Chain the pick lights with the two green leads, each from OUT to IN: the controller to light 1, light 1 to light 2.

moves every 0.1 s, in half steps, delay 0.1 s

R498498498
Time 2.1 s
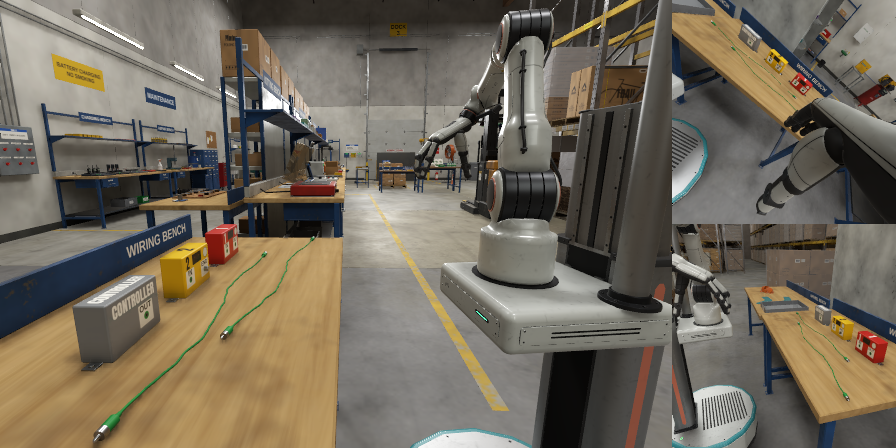C511 R593514548500600500401500489136t521485675i530648677m506649678r482650673l460647646e604435457

Ri499500500m500497500
Ri497500500m500473498r500485502l500497502
Ri494500500m501438479r501441491l502469509
Ri493500499m502424446r502417458l509424494
Rm503447440r503431425l510415454
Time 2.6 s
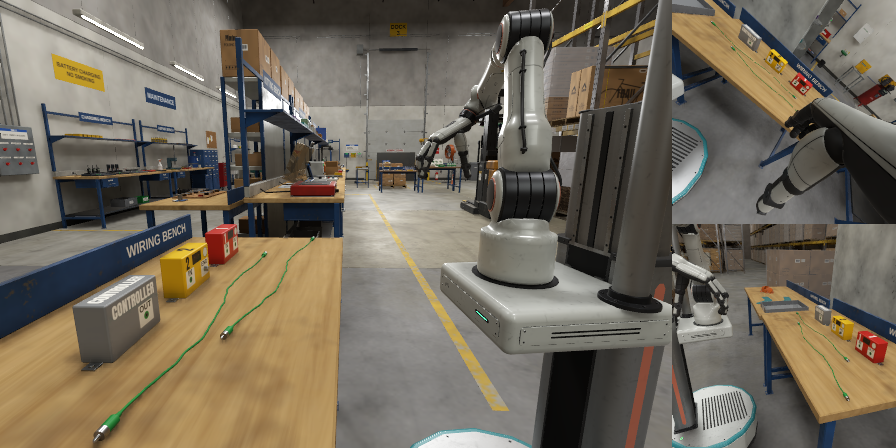C511 R592514548500600500401500489126t521485675i527648677m506615673r482624674l461637651e604435457

Rm502478458r502470436l506447436
Rm501496484l501486452
Rm500499491r501500492l500501482
Rm500500494r501500497l501500495
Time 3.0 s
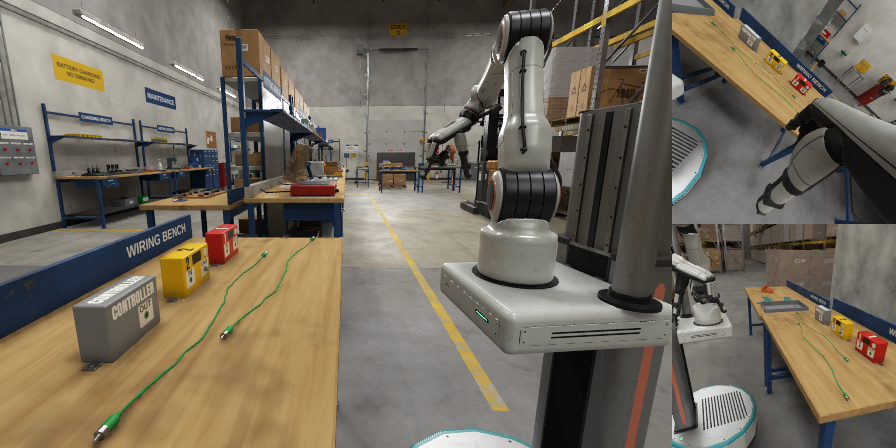C511 R592514548500600500401500490097t521484675i522643678m509562612r485557597l469553593e604435457

Rl501500497 B502496499
B507487495
Rl501501498 B513474490
B519462486
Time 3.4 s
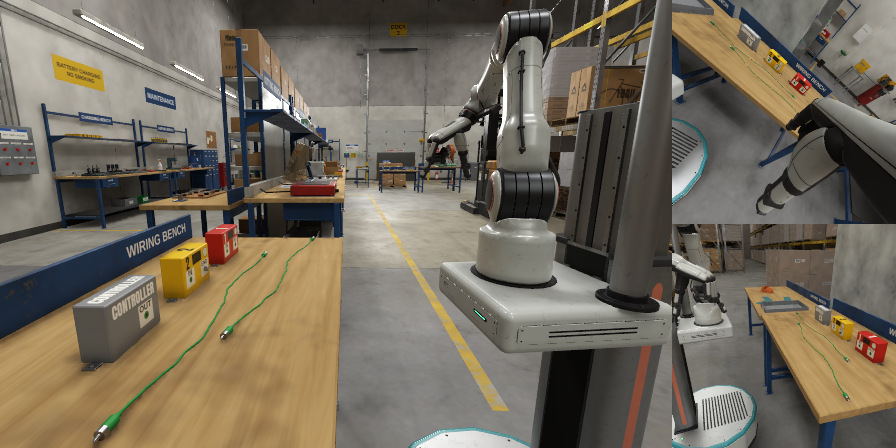C511 R592514550500600500400500490097t521484675i522643678m509562606r486557594l470554587e603435459

R496502504l500501499 B523453484
Rl500501499 B526448481
Rl500501499 B527446480
B526449481
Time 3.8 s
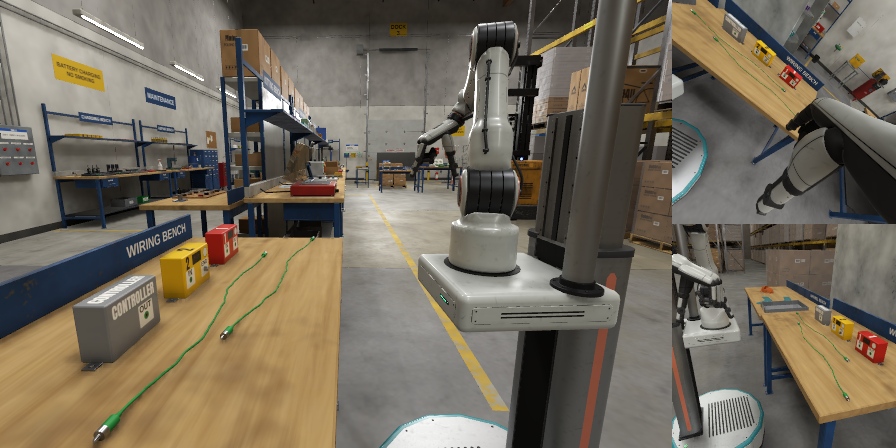C511 R586514569500600500400500495097t521484675i522643678m509562606r486557594l470555586e593435478

B523454483
B518462486
B513474491
B507487495
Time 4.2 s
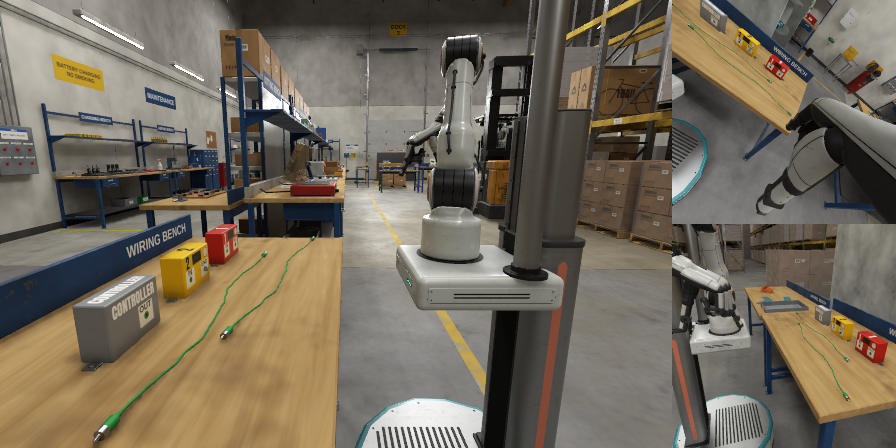C511 R581514590500600499400500500097t521484675i522643678m509562606r486557594l470556585e583435498

hold
hold
hold
hold
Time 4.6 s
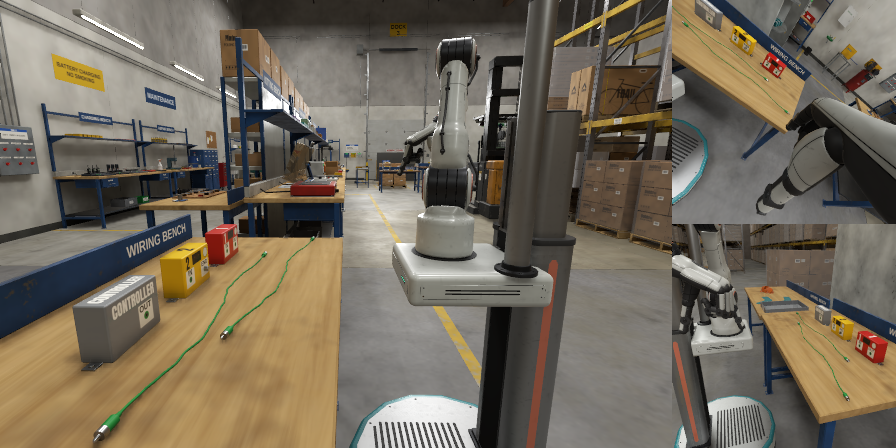C511 R581514593500600500400500501097t521484675i522643678m509562606r486557594l470556585e582435501

hold
hold
hold
R478498490t500503501i500499500
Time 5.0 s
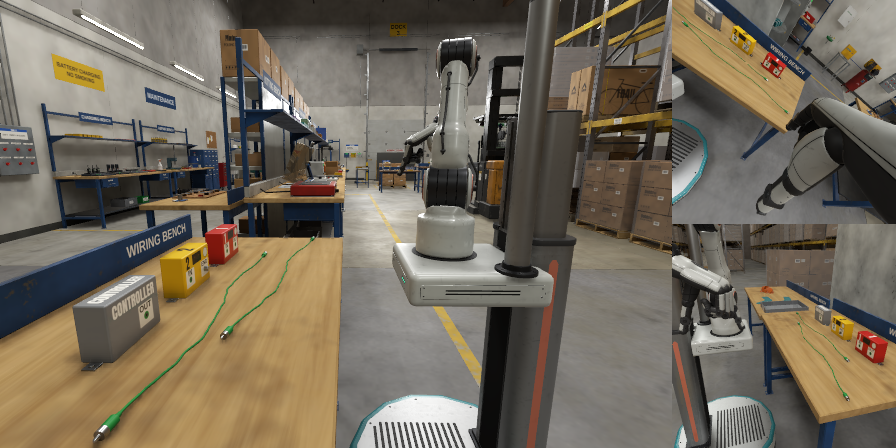C511 R581514593500600500400500501097t521484675i522643678m509562606r486557594l470556585e582435501

R454496479500502500500t500508501i500493500
R426494469498502500500t500511501i500492499
R411492463498502500500t500512500i500492499
R401490458498502500500t500512500i500491499
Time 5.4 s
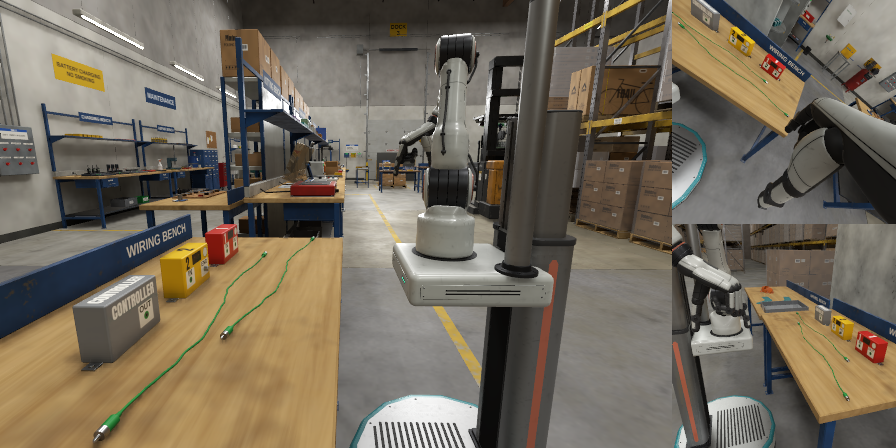C511 R572514590500600499400500502085t522492677i522635679m509562606r486557594l470556585e579434497

R399490456498504500500t500513500i500488500
R399492456t500513500i500487500
R397492456498502504500t500512500i500487499
R401492456498502504500t500511500i500487492
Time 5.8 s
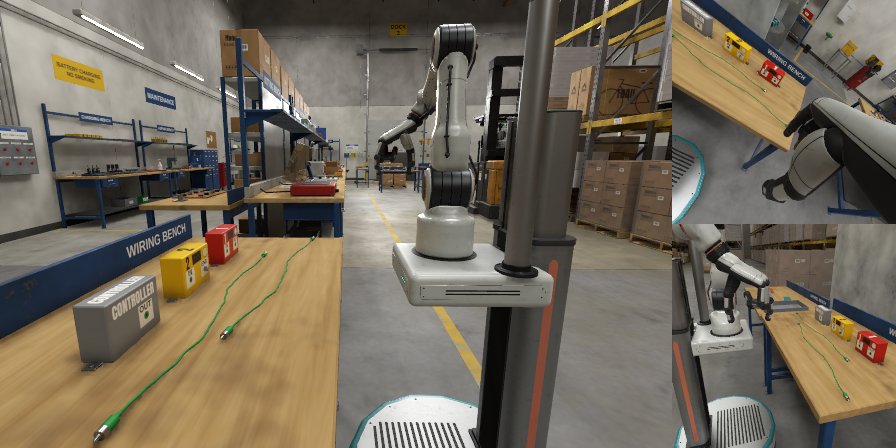C511 R551512581501600497400501504062t522509677i522621678m509562606r486557594l470556585e574432485

R401492458498504502500t500510497i500488485
R399490458t500509491i502488481
R399490458498504504500t501510483i502490487
R401492456i501490494
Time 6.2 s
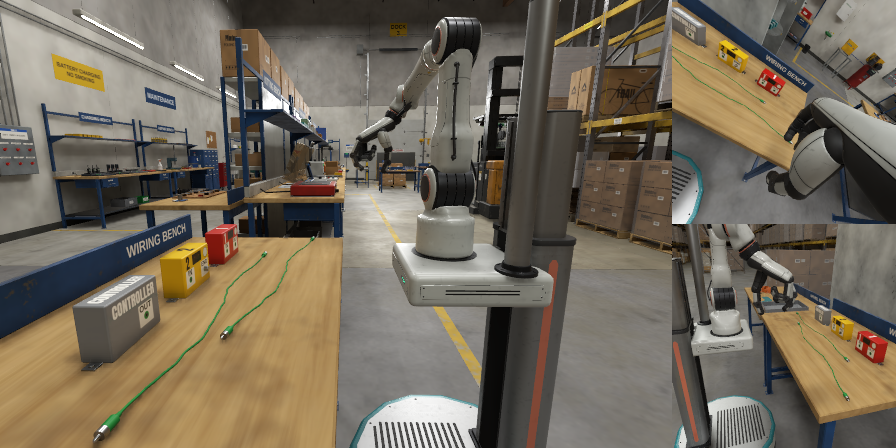C511 R529511571502600496400502506038t522523673i523603662m509562606r486557594l470556585e573431476

R401492454498502504500t500504490i500498499
R403492452498504504500t501507494i501496500
R405494448t501509497i500499500
R409494441500504504500t500504501i501494498m500500498r500501498l500500498
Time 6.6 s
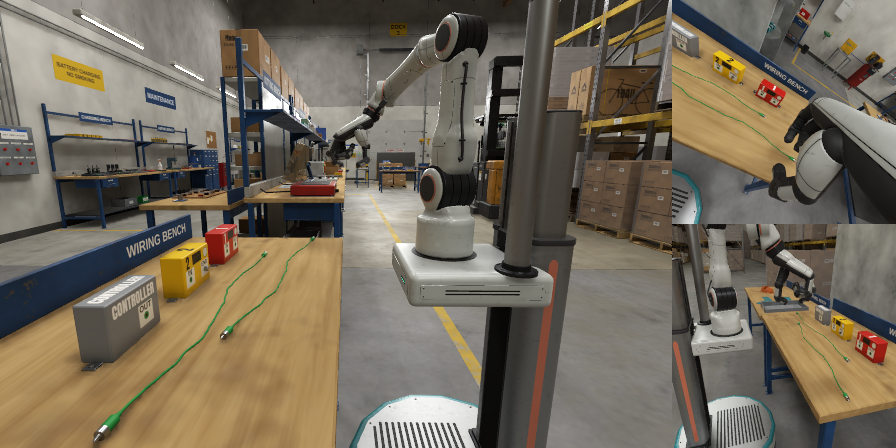C511 R508509562501600493400501508026t523531657i524595657m509562606r486557594l470556585e575431472

R413494437498504504500t500497499i500498500m500500499r499500500l500500499
R417494431498504504500t501501498m500500501
R419496423498504504500t500500499i500498500m500500501
R427496419498504504500t501512495i502488495m500500497r500501497l501500498
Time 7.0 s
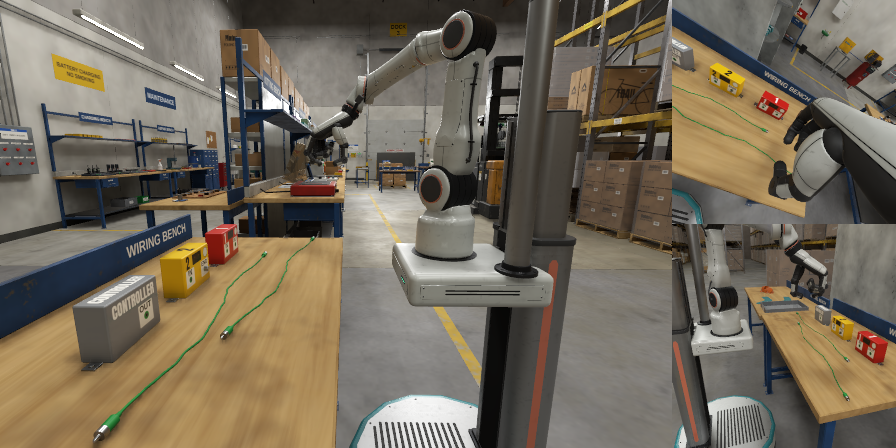C511 R488508548500600492401501511021t524535655i525592656m509562605r486557593l469556584e578432469

R431498415t501505500i500501500m500501500r500501500l501500501
R437498411496502502500m500500501r500500501
R443498409496504504500t500498502i499507503
R447500407496504504500m500500501
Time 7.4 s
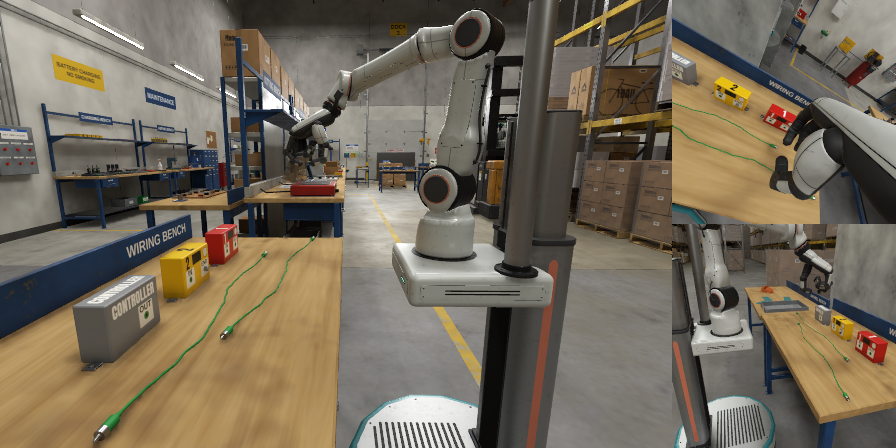C511 R474508530500600490401501513013t525542654i525591656m509562605r486557593l470556584e583432468

R451502405496504504500
R450500403
R452500403498504502500
R450502401496504502500
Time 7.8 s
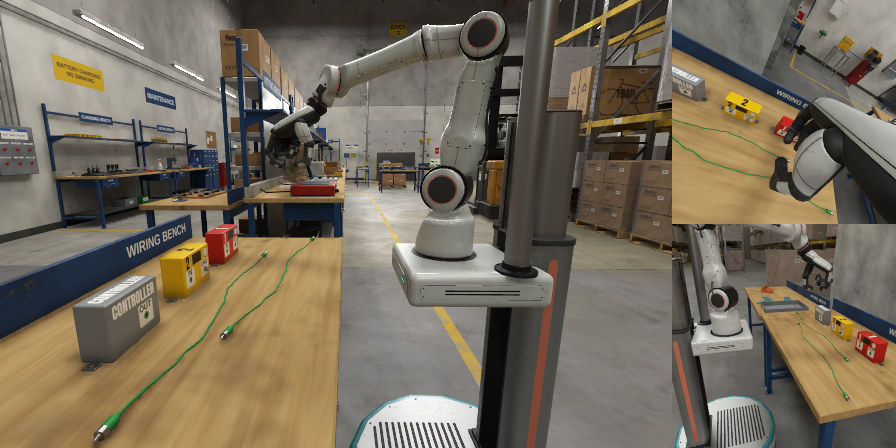C511 R462508509499599489401501516015t524541655i525593657m509562605r486557594l470555585e588433469

R452506403496504502500
R456512403496502502500
R460520401496502504500
R466530403496502504500
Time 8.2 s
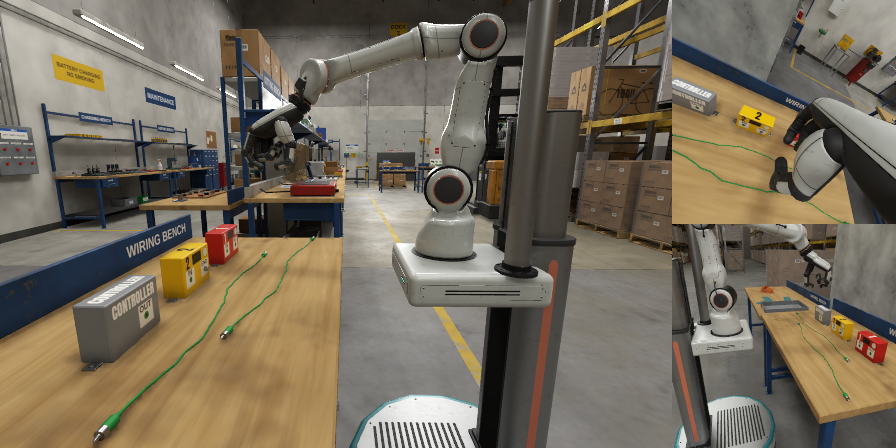C511 R452510488499599487402501519015t524541655i525593657m509562605r486557594l470555585e587432474

R469540406496502502500
R475550408496502502500
R481560410
R489566416498502502500
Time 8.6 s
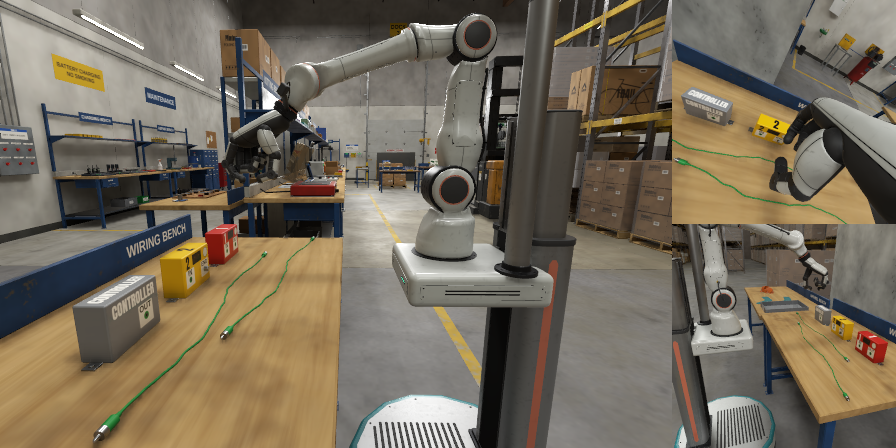C511 R445518467498599486402501520015t524541655i525593657m509562605r486557594l470555585e581431477

R493574422
R499580424
R503584430
R507586434
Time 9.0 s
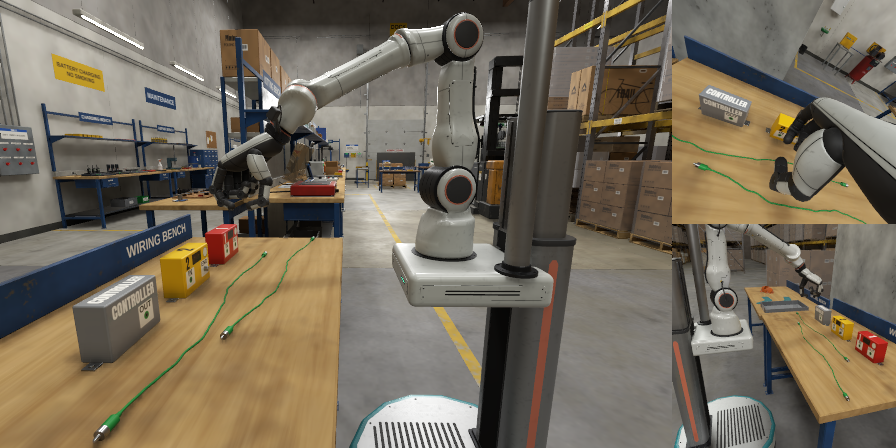C511 R443533449497599486402500521015t524541655i525593657m509562605r486557594l470556585e572431477

R509588434
R509588434
R509588436498500500500
R507586436
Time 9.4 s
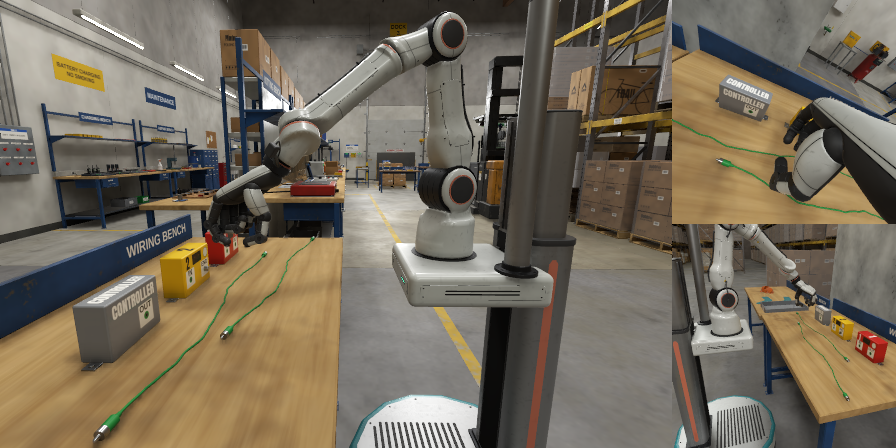C511 R445552435497599486402500521015t524541655i525593657m509562605r486557594l470556585e561432472

R507586438
R505584440
R503576448
R501560462
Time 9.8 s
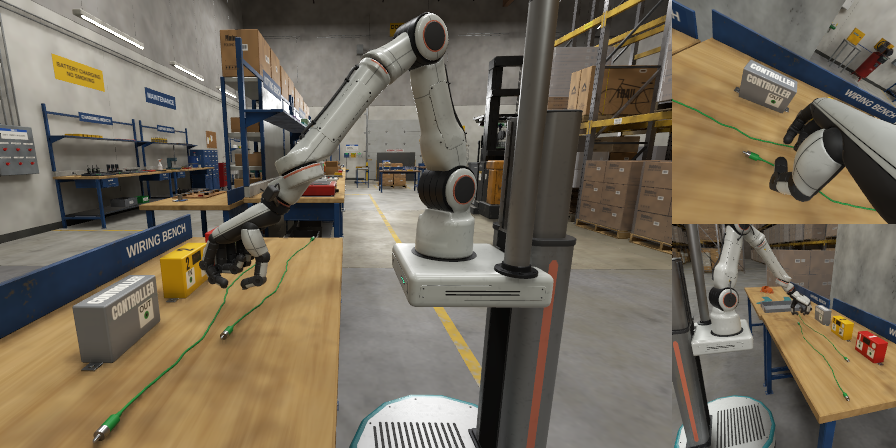C511 R446571421497599485402500521015t524541655i525593657m509562605r486557594l470556585e547436463

R498538478
R498518492
hold
hold
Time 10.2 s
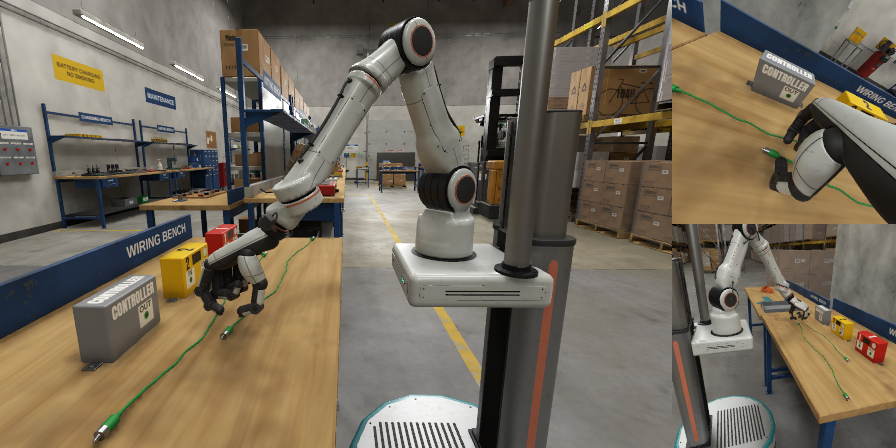C511 R446581414497599485402500521015t524541655i525593657m509562605r486557594l470555585e540440457

hold
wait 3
R502496502
R502496504
hold
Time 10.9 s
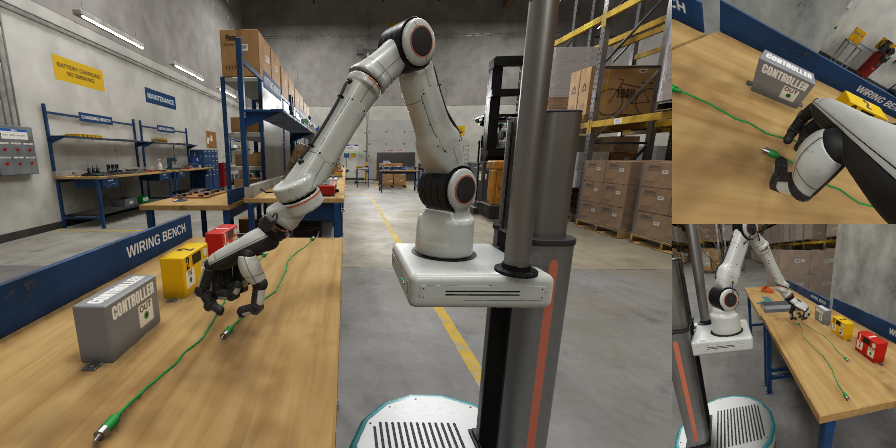C511 R446580414497599485402500521015t524541655i525593657m509562605r486557594l470555585e540440457

R502498502
hold
hold
R504512492
R506526482
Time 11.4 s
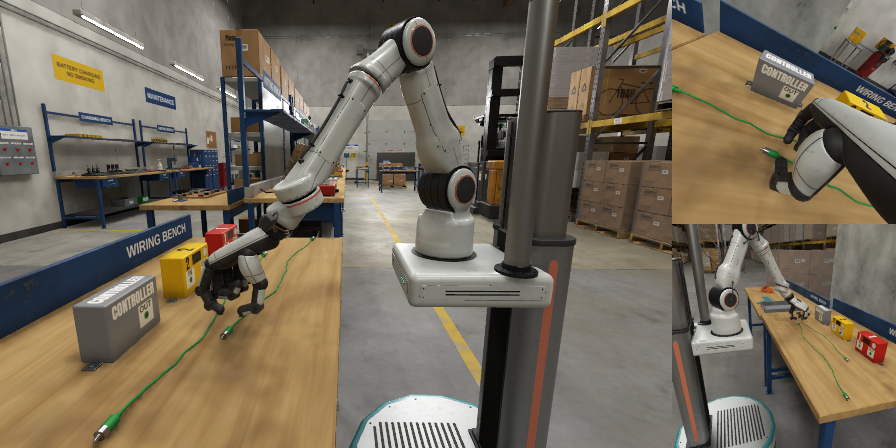C511 R446580414496599485402500521015t524541655i525593657m509562605r486557594l470555585e540440457

R502534486
R496530498498498500500
R496518504
hold
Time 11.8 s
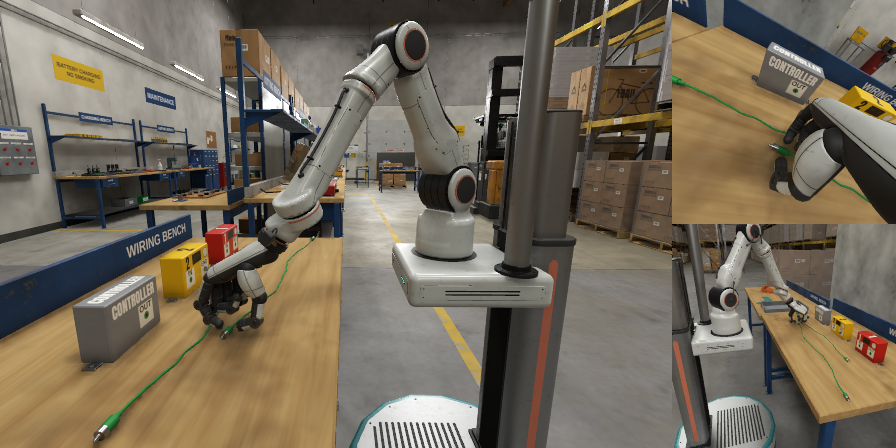C511 R446587412497599484402500521015t524541655i525593657m509562605r486557594l470556585e535443454

hold
hold
hold
R500500502
R498504504
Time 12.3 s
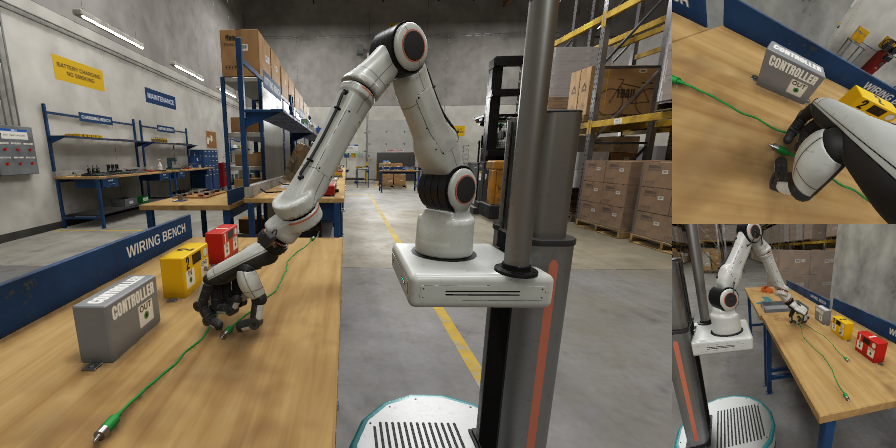C511 R445588412497599484402500521015t524541655i525593657m509562605r486557594l470556585e535443454

R498508504
R498508504
R498506504
R496506506
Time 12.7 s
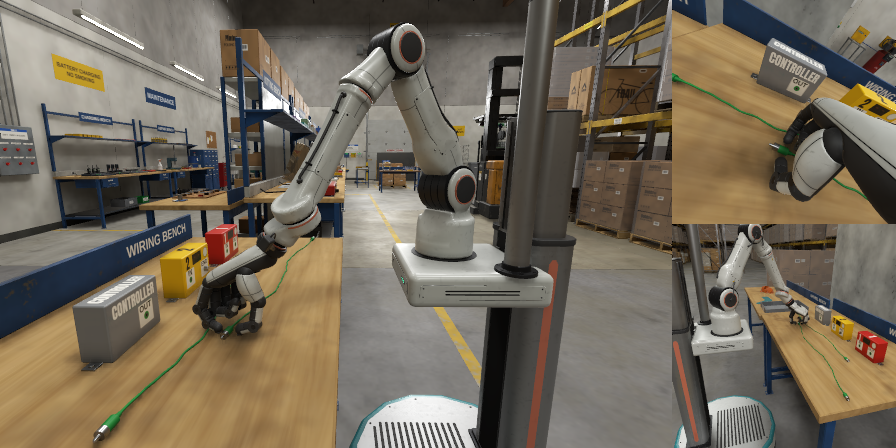C511 R445590412497599484402500520015t524541655i525593657m509562605r486557594l470556585e533444453

R496506506
R504498502
R506496500i499501500
hold
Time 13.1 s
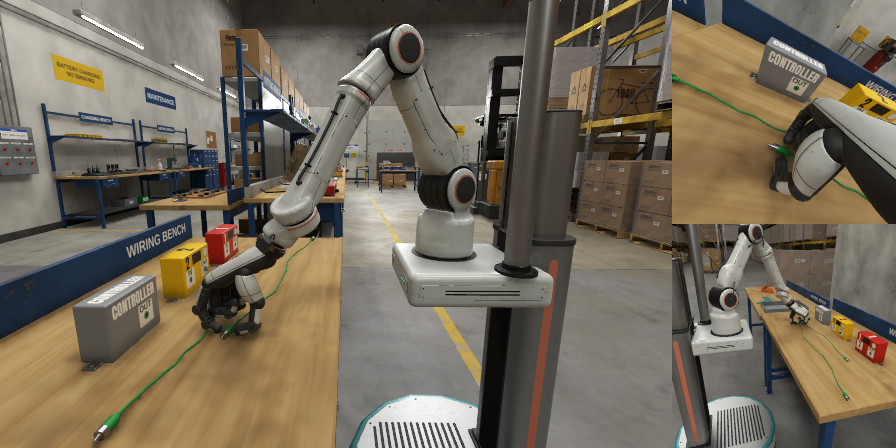C511 R444590413497599484402500521015t524541655i525593657m509562605r486557594l470556585e533445453

hold
hold
hold
R500500502
hold
R502500502
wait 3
Ri500499500
hold
hold
Rt500505500i501495500
hold
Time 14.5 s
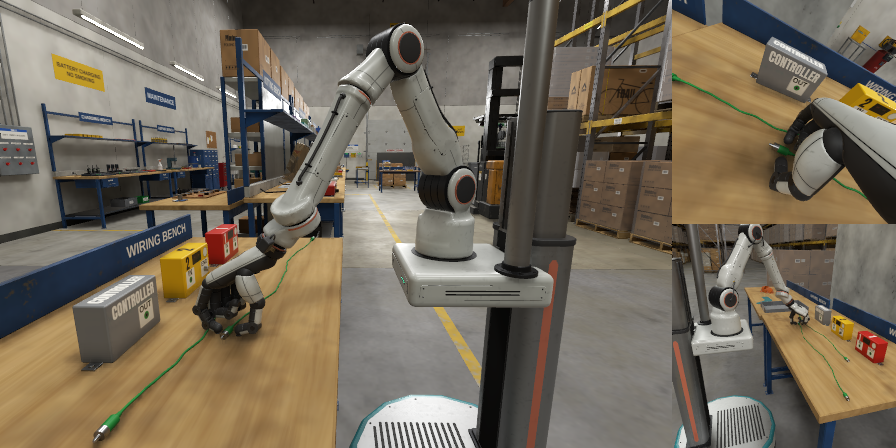C511 R444590413497599484402500521015t525541654i524592656m509562605r486557594l470556585e533445453

hold
Ri500496500
Rt500501500i500496500
Rt500502500i500496500
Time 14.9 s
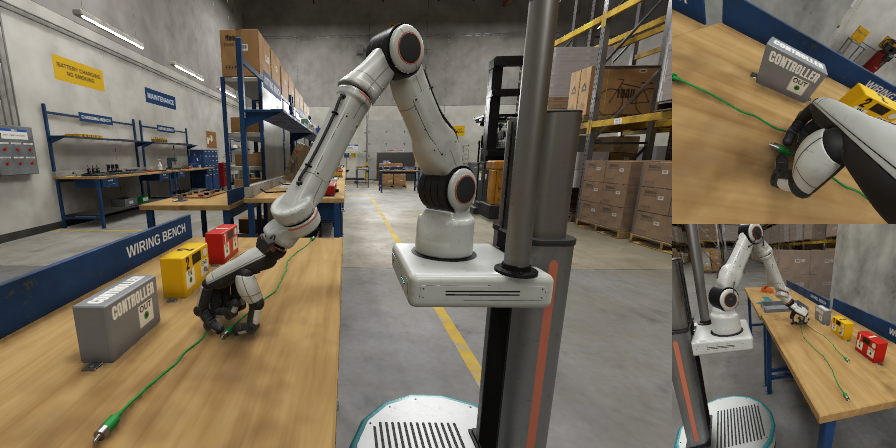C511 R444590413497599484402500521007t525546654i525587656m509562605r486557594l470556585e533445453

Rt499503500i500496500
Rt499503500i500496500
Rt500504500i501496500
Rt500499500i500500501
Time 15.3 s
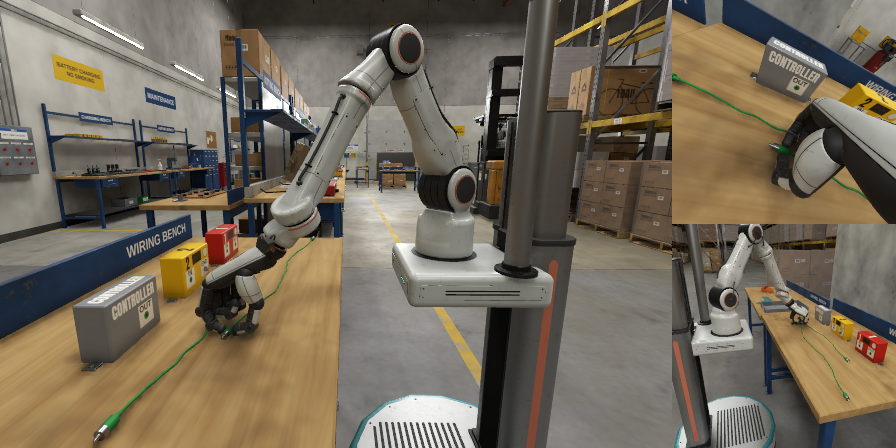C511 R444590413497599484402500521002t524549654i526583656m509562605r486557594l470556585e533445453

Rt501507497i501493496m500500498r500500498l500500498
Rt502515492i503485491m500499495r500500496l500500496
Rt503523489i504479487r500500496l501500496
Rt503521489m500500495r500500496l501501496
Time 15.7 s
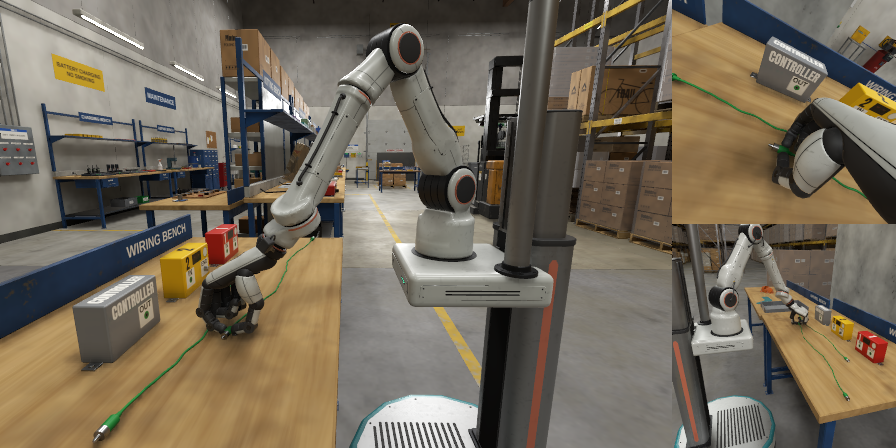C511 R444590413497599484402500521000t524551653i526580655m509562603r486557592l470556583e533445453

R500488502500502500500t503522489i503479488m500500495r500500496l501501496
R500470502500504500500r500501496
R500462502500510500500t504521490m500500496r500501496l501501497
R498470502500520500500m500500496r500501496l500501497
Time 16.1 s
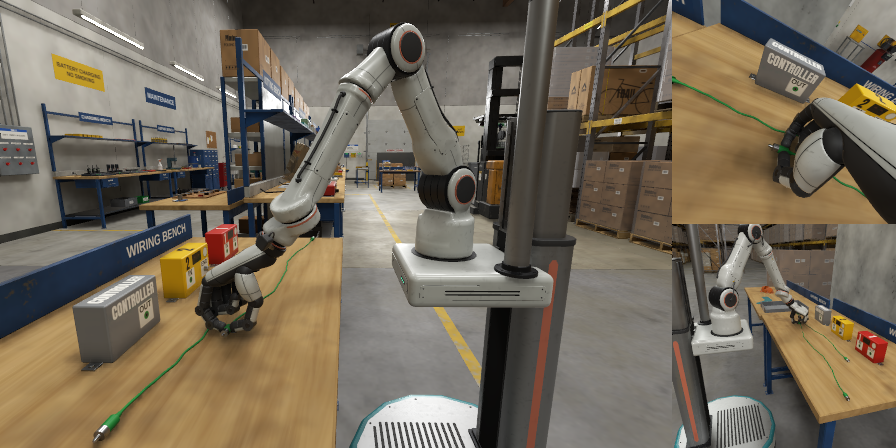C511 R444588413497599484402500522000t524552653i527580656m509561597r486557587l470557578e534444454

R496484502500530500500
R494488502502536500500m500501496r500501496l500501497
R494488502502538500500
R496490500500536500500
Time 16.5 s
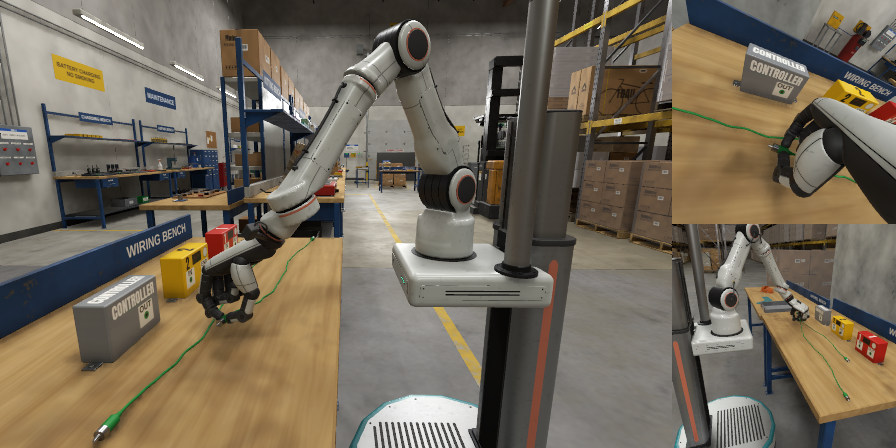C511 R443583413493599485409500542000t524552654i527580656m509562592r486558582l469558574e536443452

R496492502500536500500m500502498r499502499l500501499
R494494502502538500500
R492494502502538500500
R494496502500536500500t504522489r500502499
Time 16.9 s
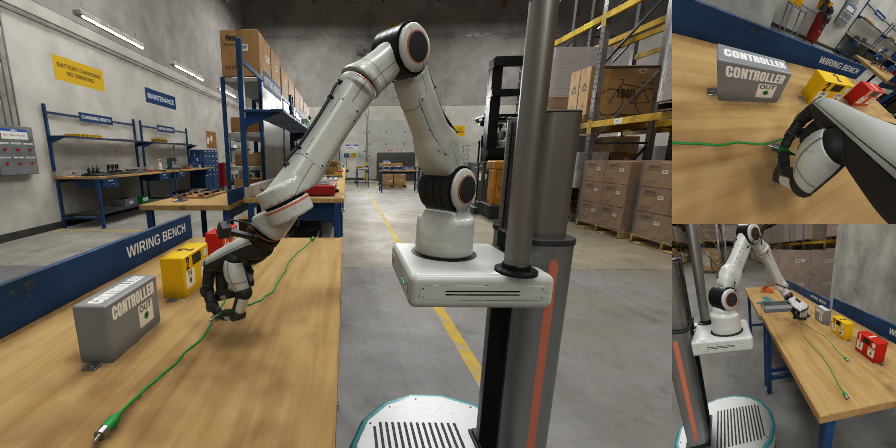C511 R441581413489599488425500566000t524552654i527580656m509564589r486559580l469559573e534446448

R494498502500536500500
R492498502502538500500
R492498500502538500500
R492498500500538500500
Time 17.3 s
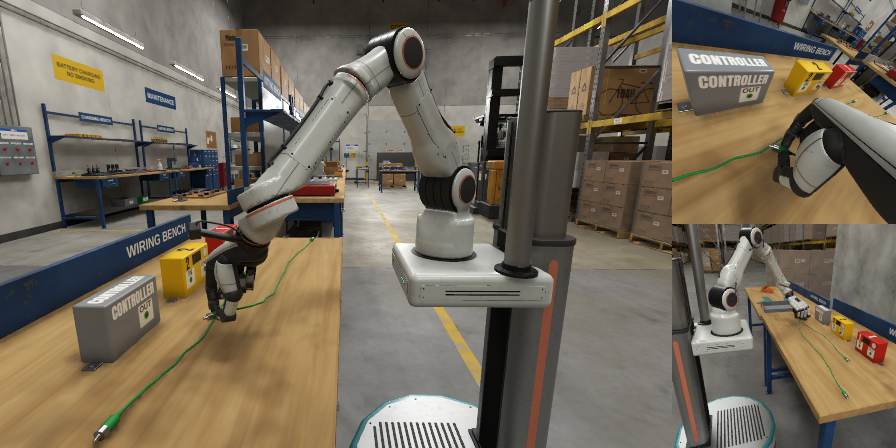C511 R440581413486599491446500584000t524552654i527580656m509564589r486561580l469559572e530450443

R494500502500538500500
R494500504500536500500
R492498502500538500500
R492498502500538500500
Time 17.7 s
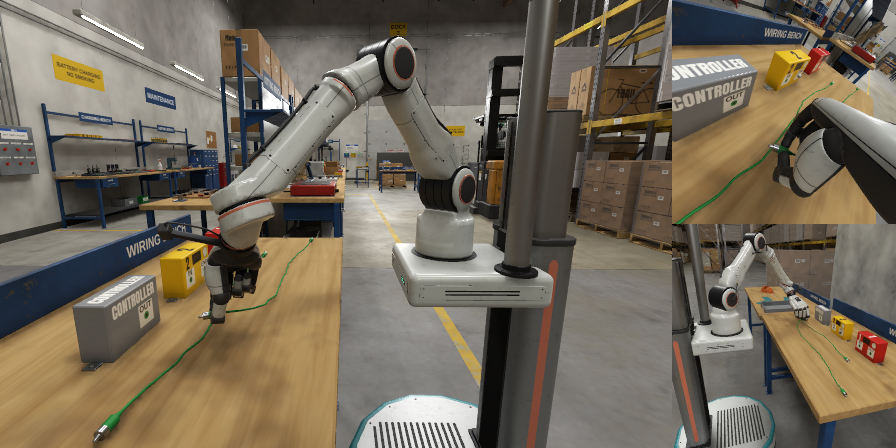C511 R438581413484599496472500596000t524552654i527580656m509564589r486561579l469559572e525456438

R492500502500536498500
R490500502500534500500
R482502502500528500500
R476504502500518500500
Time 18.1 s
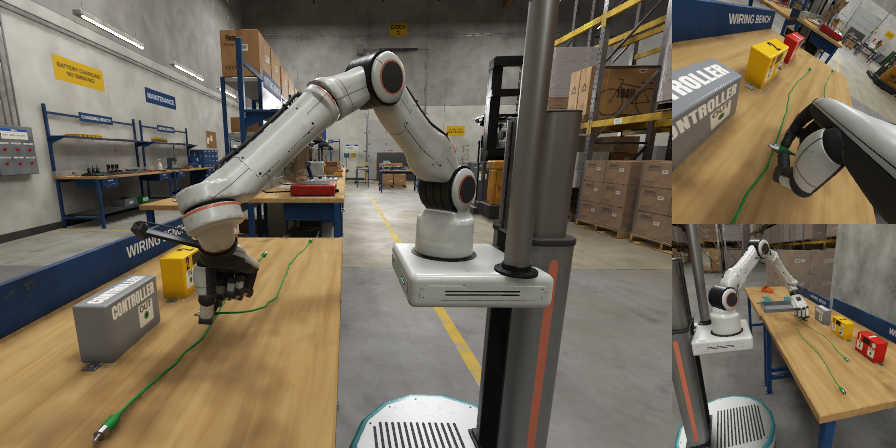C511 R436581414484599500500500600000t524552654i527580656m509564589r486561579l469559572e519463435

R478504504500510500500
R490502504
hold
hold
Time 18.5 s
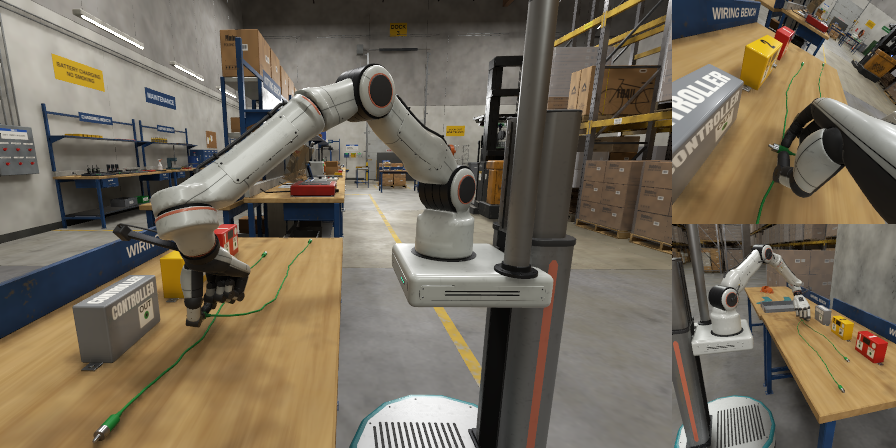C511 R431583414484599502509499600000t524552654i527580656m509564589r486561579l469559572e515469434

hold
hold
R480496500498502500500
R458496499498506500500t505521488
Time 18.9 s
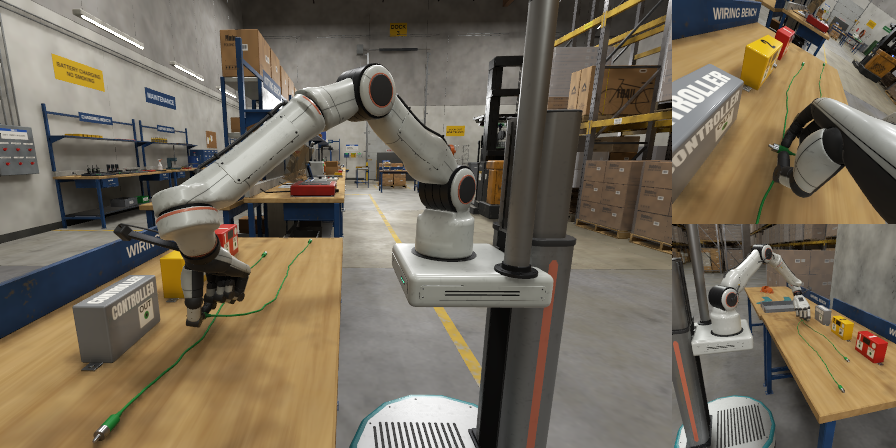C511 R431582414484599502509500600000t524552654i527580656m509564589r486561579l469559572e515469434

R440496499500508500500
R436498499500508500500
R442496499
R458498503498502502500
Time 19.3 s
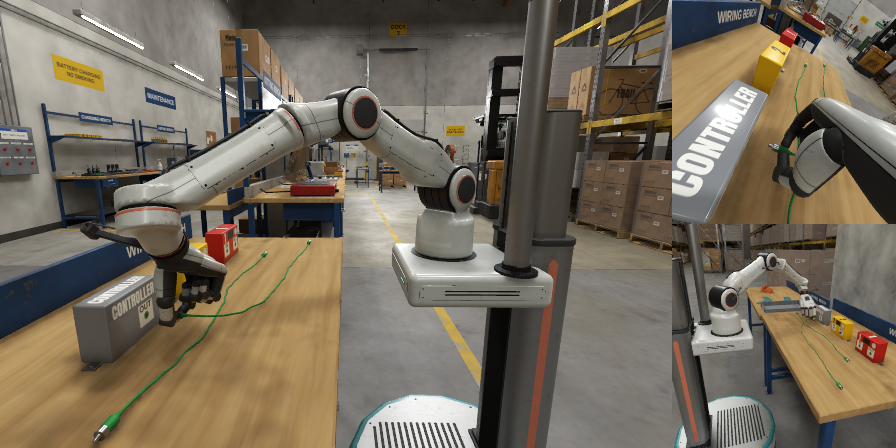C511 R418582413485599503515500599000t525552653i527580656m509564589r486561579l469559572e508479433

R474496504
R488498502
hold
hold
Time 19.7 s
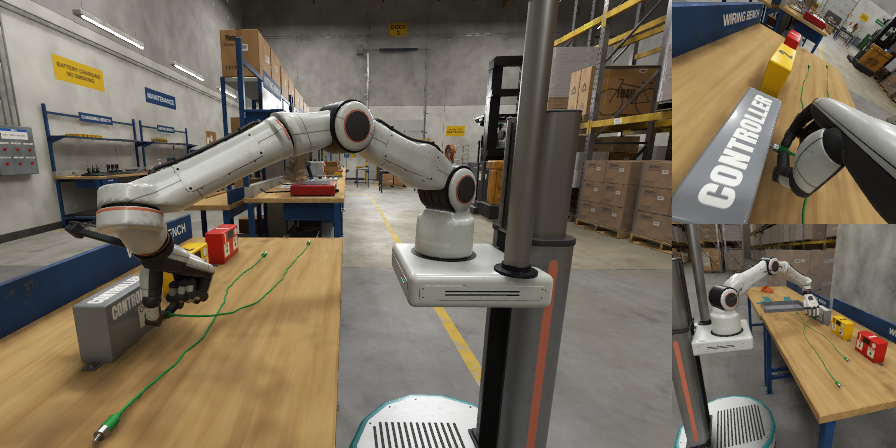C511 R413582413485599502515500599000t525552653i527580656m509564589r486561579l469559572e505485432

hold
hold
hold
R494498500
R486498500502500500500
